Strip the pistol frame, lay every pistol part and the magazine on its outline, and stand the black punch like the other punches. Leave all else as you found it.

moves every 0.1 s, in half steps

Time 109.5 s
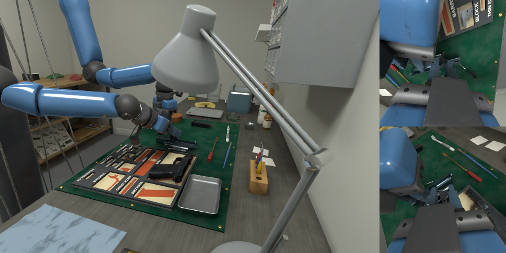C520 R488573432559556558570500429022e378524378 L476576442500600500430500571019e401525469

hold
hold
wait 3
L495498504
L491498509
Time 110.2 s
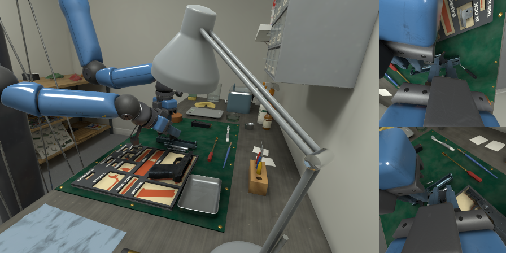C520 R488573432559556558570500429020e378524378 L476576442500600500430500571019e401525469

L487500512
L486498515
L484498514
L484500514
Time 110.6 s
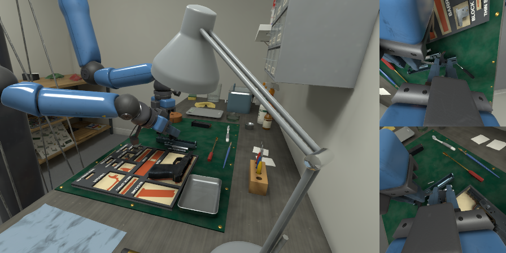C520 R488573432558556559571501429020e378524378 L474576444501600500429501571019e398526470

hold
hold
hold
hold
hold
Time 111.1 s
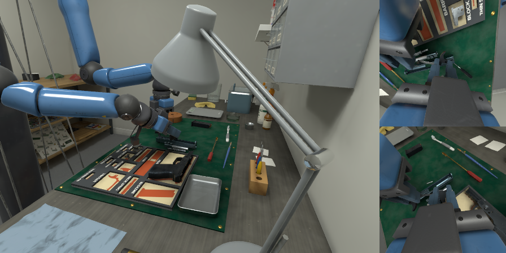C520 R488573432559556558570500429020e378524378 L472576446500600500430500571019e397526471

L502502496496498495500
L506506492493496492500
L507508490491494491500
L507506490489494490500
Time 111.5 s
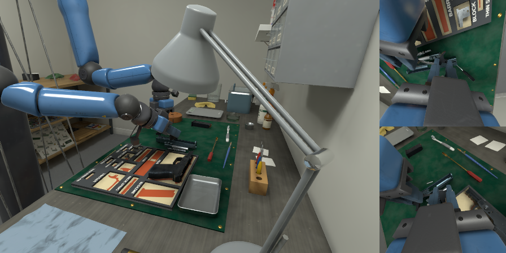C520 R488573432559556558570500429020e378524378 L474577444505600496428506569019e395527471

L506502492
L505500494
L503498495498500499500
L503494495
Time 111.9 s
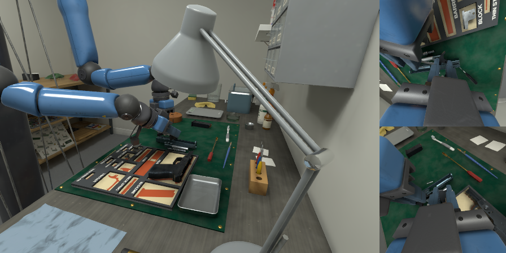C520 R488573432559556558570500429020e378524378 L475578443508599492427511568019e394527472

L505496494
L509498491
L508500493
L508502493
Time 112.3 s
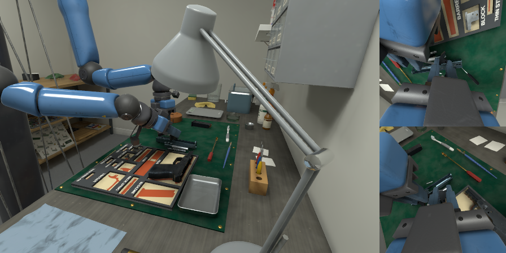C520 R489573431559556558570499429020e378524378 L476577441508599492427511568019e396526471

hold
L505498496
hold
hold
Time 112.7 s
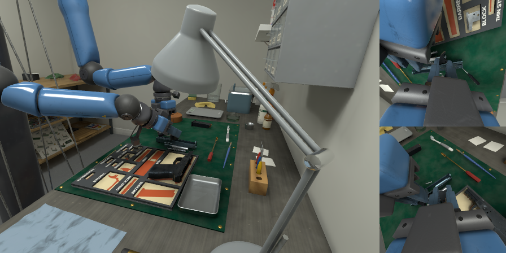C520 R489573431560556557570499428020e378524378 L476578441507599493427510568019e396526471

hold
R495500504 L505498498
L508498502
L504498505
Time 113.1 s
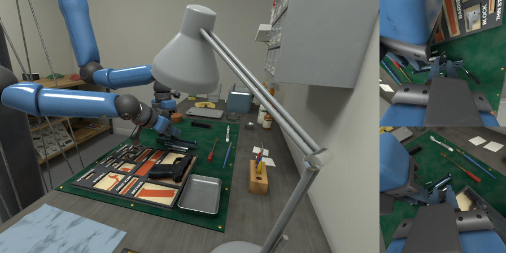C520 R489573431560556558570499429020e378524378 L477578442508599492427511568019e397526471

L499498506
L495498506
L491498509
L489500512
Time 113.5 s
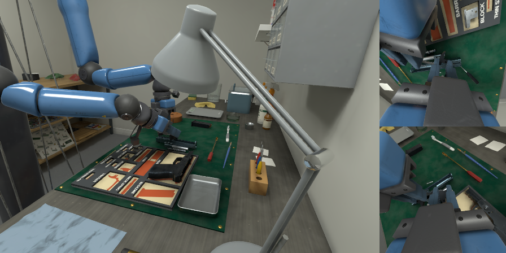C520 R488573432559556558570500429020e378524378 L476577443508599492427511568019e395527472

L491500513
hold
L498500504
hold
hold
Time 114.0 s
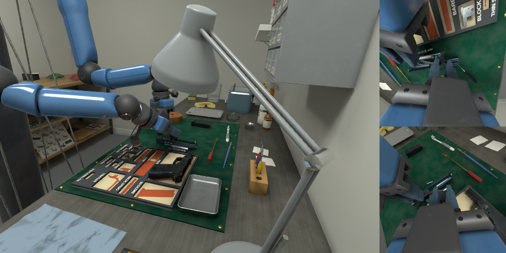C520 R488573432559556558570500429020e378524378 L475577445508599492427511568019e394527472

hold
R498498490
R495496479503500499500
R484492460507500495500
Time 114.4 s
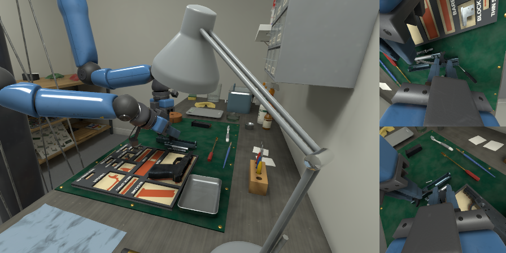C520 R488572428559555559571500429020e377525377 L475577445508599492427511568019e394527472

R471486442510500489500 L500498500
R460480428514500485500 L500498504
R455476421515500483500 L497494505502502501500
R455476416515500483500 L490484488502512501500
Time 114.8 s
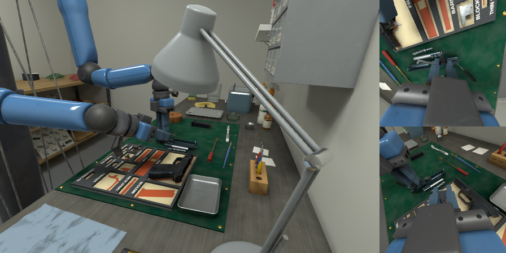C520 R479568412565541564571500429020e364527372 L474577445507599493428510569019e394527472

R453476415517500484500 L483474467501522503500
R453476415517500484500 L475466444502530505500
R456476415515500483500 L468464425502538505500
R456476415515500483500 L465470415502542505500
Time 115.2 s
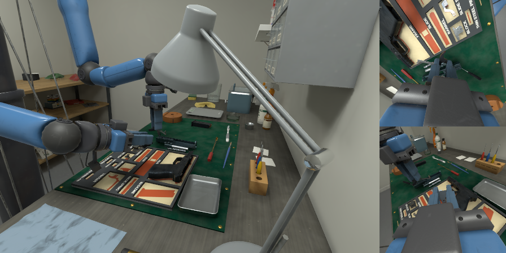C520 R468563393569525568571500429020e354528372 L468569432503600493448507585019e395526470

R453476415517500484500 L461480410503540508500
R453476415518498482500 L461492410503538508500
R454476414515498483500 L461500410501536507500
R454476414514500485500 L461510410499536506500
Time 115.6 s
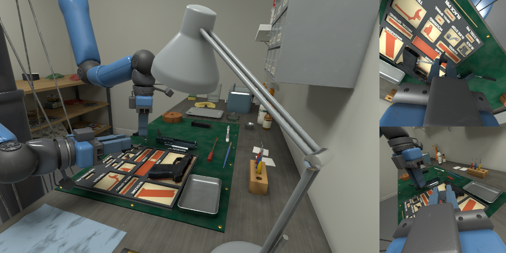C520 R458557373571507570571499429020e352528373 L460568411495600495475503597019e399525463

R453478415516500486500 L462520411500536504500
R455478416517498484500 L464530416502536505500
R457478417517498484500 L465538419501536507500
R466482435513498488500 L468550425499536506500
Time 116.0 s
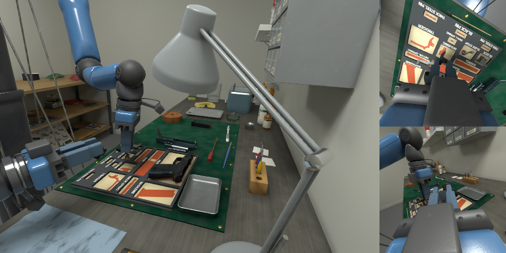C520 R448552355570490570571500429020e357528369 L452576393490599499503502600019e403522453

R476486454509498491500 L472556436500536504500
R487492478 L479550453501528503500
L486536470501518503500
R501500503 L493518487499510502500
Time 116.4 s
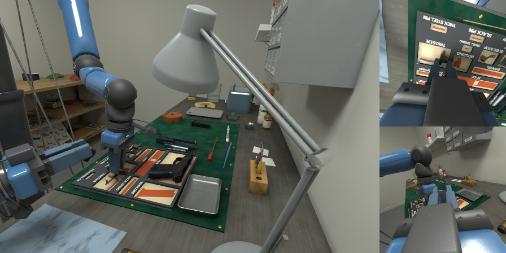C520 R446551350569486571571500430020e358527366 L447586383487599502522501598019e406519445

hold
hold
hold
hold
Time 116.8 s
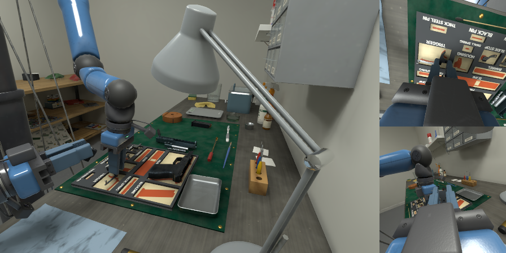C520 R446551351569486571571500430020e359527366 L447586383487599502523501597019e406519445

L504506502
L509514505
L507516504
L504514502500502500510
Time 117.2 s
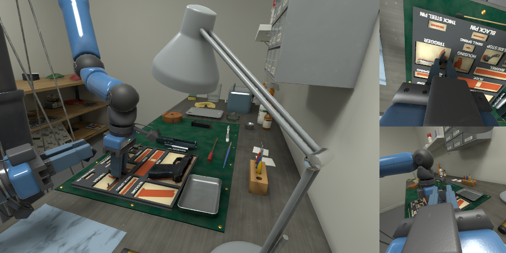C520 R446551351569486571571500430020e359527366 L449589384487599502523501597019e407518445

L502508501500502500508
L500502500
hold
hold
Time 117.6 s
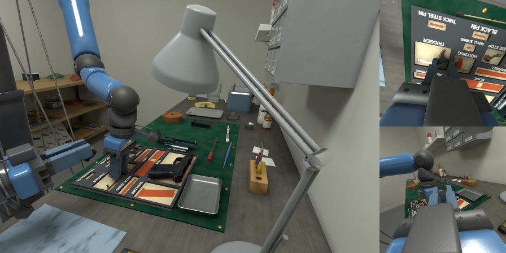C520 R446551351569486571571500430020e359527366 L449590384487599502523501597027e407518444

hold
hold
hold
L498480499500498500500
L497458496499494502500
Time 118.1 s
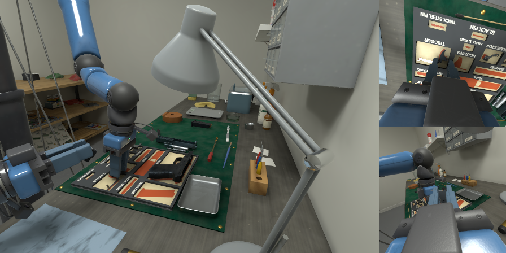C520 R446551351569486571571500430020e359527366 L449586383487599501522502598027e407518444

L497434487497484510500
L498414479496474516500
L497402467494468520500
L494400459495462522485
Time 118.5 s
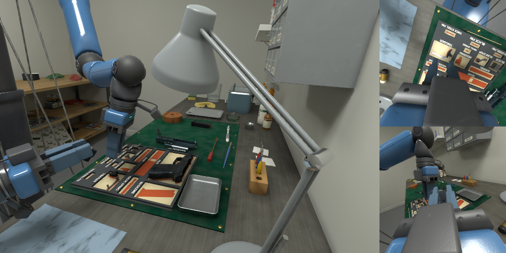C520 R446551351569486571571500430020e359527366 L448567378475597494501507600027e410517443

L495408448495456527500
L495418439492450529500
L494436436491448531500
L497454436491448531500
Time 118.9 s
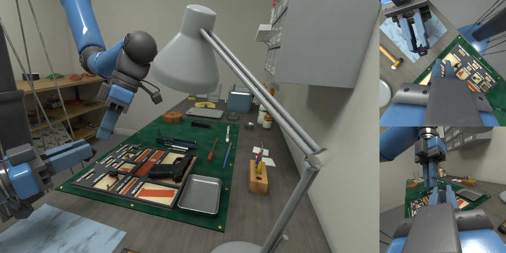C520 R446551351569486571571500430020e359527366 L447551364460589476462508592012e416511437

L498470438491448531500
L499482445492450529500
L499490459494458524500
L498496472495470518500
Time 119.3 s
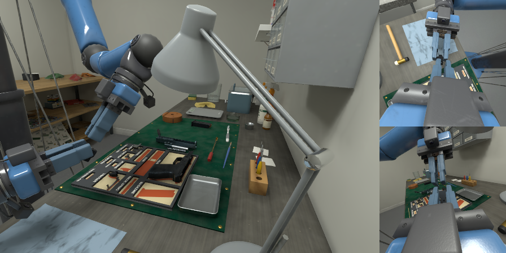C520 R446551351569486571571500430020e359527366 L447547353455578457432501573012e419510436

L500498487497484510500
hold
L500500500
hold
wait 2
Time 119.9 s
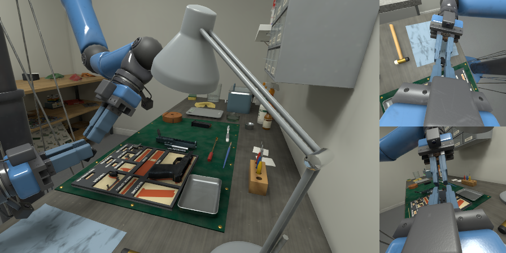C520 R446551351569486571571500430020e359527366 L447547352455576454429500570012e419510437

L505512507
L512524511
L510526507
L504522502
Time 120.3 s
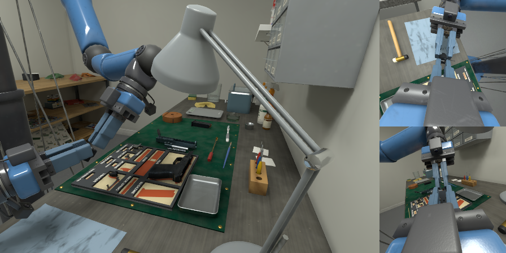C520 R446551351569486571571500430020e359527366 L448552354454576454429500570012e419510437

L498516499
L495510497
hold
hold
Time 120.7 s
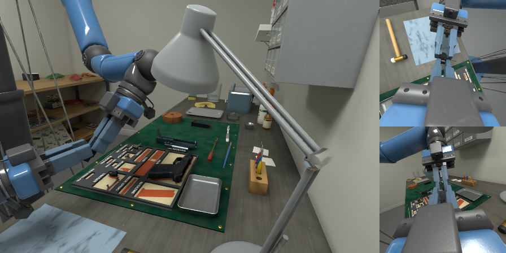C520 R446551351569486571571500430020e359527366 L448554353455577454429500570012e419510438

L500500500500500500497
hold
hold
hold
hold
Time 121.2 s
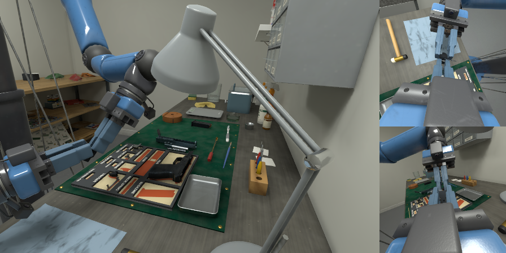C520 R446551351569486571571500430020e359527366 L448554353455576454429500570008e419510437

L498500499500500500497
hold
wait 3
L501496503
L504492506
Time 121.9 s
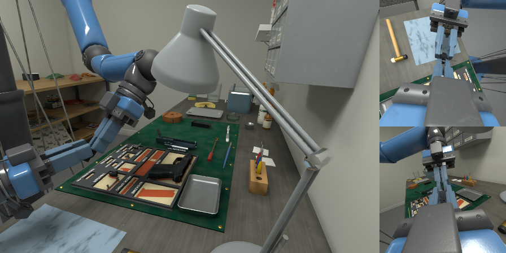C520 R446551351569486571571500430020e359527366 L448553353455576454429500570008e419510438

L507488513501502498500
L510490521501506494500
L501512538503520486500
L490538555507534477500
